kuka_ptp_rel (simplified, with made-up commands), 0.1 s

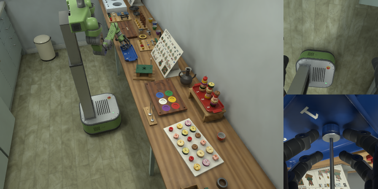R joints -64 24 36 41 16 -137 58, 429 194 885, 43 -38 -82, 66 75 0, 32, tips 18 -23 147, 18 25 146, -18 20 146, -18 -20 146. L joints 89 27 54 27 129 137 -135, 95 750 933, 0 0 -100, 100 10 0, 126, tips 18 74 147, 18 -74 147, -18 -74 147, -18 74 147. Torso joints 687. Base. Camera 4 -1731 2141, 20 67 -71, 96 -29 0

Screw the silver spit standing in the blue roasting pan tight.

R: PTP_REL {A1 -0.14, A2 -2.63, A3 0.66, A4 3.61, A5 -1.91, A6 2.19, A7 -6.11}
R: GRIP(31.4)
L: PTP_REL {A1 0.01, A2 -0.09, A3 0.12, A4 0.02, A5 -0.04, A6 0.06, A7 -0.05}
